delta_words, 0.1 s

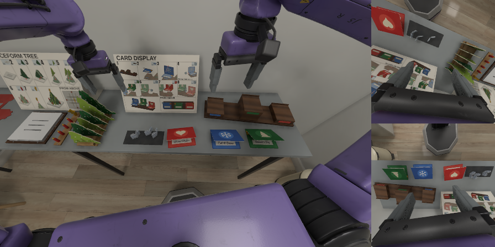R 128 227 286, 0 100 0, -99 0 -16, 94. L -286 307 363, 0 100 0, -99 0 -16, 94. Base. Camera 576, 0 83 56, 100 0 0

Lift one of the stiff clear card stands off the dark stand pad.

R right 0 L right 0 B490500554
